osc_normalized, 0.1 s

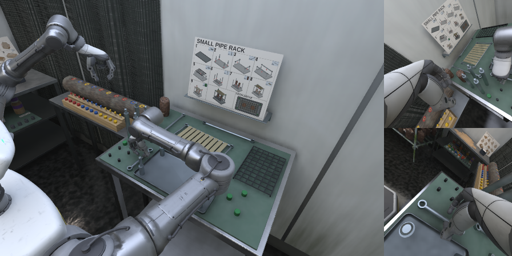R 552 90 37, 0 -20 -98, -1 98 -20, 11, tips 17 31 122, 18 70 124, 7 47 80, -11 44 71. L 611 326 335, 0 0 -100, -87 48 0, 35, tips 14 -25 134, 26 -76 135, 6 -76 135, -11 -44 71. Base. Camera 40 -458 745, 70 39 -60, 52 -85 4

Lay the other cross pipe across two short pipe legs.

[-0.006, 0.004, -0.042, 0.000, 0.000, 0.000, 0.79, 0.000, 0.000, 0.000, 0.000, 0.000, 0.000, 0.000, 0.000, 0.000, 0.000, 0.000, 0.000, 0.000, 0.000, 0.000, 0.000, 0.000, 0.000, 0.33, 0.000, 0.000, 0.000, 0.000, 0.000, 0.000, 0.000, 0.000, 0.000, 0.000, 0.000, 0.000, 0.000, 0.000, 0.000]
